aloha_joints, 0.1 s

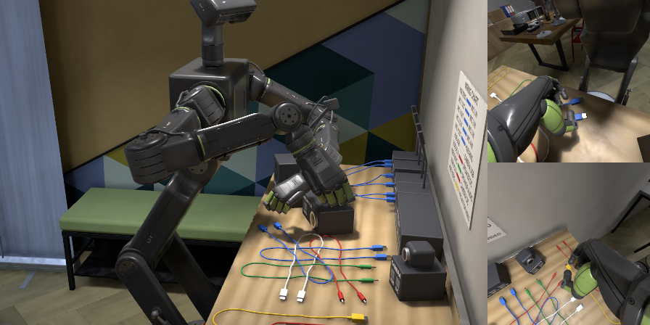R joints 124 96 -111 125 -108 74 -83, 420 -396 288, 29 47 -83, 59 -77 -23, 5, tips 18 32 106, 18 62 107, 7 43 74, -10 41 66, -21 39 59. L joints 61 15 -90 98 -75 79 133, 218 -23 70, -31 27 -91, 69 72 -2, 14, tips 17 -27 106, 17 -68 107, 6 -44 74, -10 -40 66, -21 -39 59. Torso joints 459. Base. Camera 452 -1556 794, -20 92 -35, 98 21 0
[1.065, 0.255, -1.575, 1.710, -1.301, 1.380, 2.313, 0.15, 0.017, -0.027, 0.106, 0.017, -0.068, 0.107, 0.006, -0.044, 0.074, -0.010, -0.040, 0.066, -0.021, -0.039, 0.059, 2.168, 1.677, -1.937, 2.187, -1.893, 1.291, -1.443, 0.05, 0.018, 0.032, 0.106, 0.018, 0.062, 0.107, 0.007, 0.043, 0.074, -0.010, 0.041, 0.066, -0.021, 0.039, 0.059, 0.459, 0.000, 0.000, 0.000]

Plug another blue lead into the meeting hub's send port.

[1.086, 0.131, -1.612, 1.609, -1.276, 1.506, 2.156, 0.16, 0.017, -0.025, 0.106, 0.017, -0.068, 0.107, 0.006, -0.044, 0.075, -0.010, -0.040, 0.066, -0.021, -0.039, 0.060, 2.168, 1.677, -1.936, 2.188, -1.893, 1.291, -1.442, 0.05, 0.018, 0.032, 0.106, 0.018, 0.062, 0.107, 0.007, 0.043, 0.074, -0.010, 0.041, 0.066, -0.021, 0.039, 0.059, 0.459, 0.000, 0.000, 0.000]
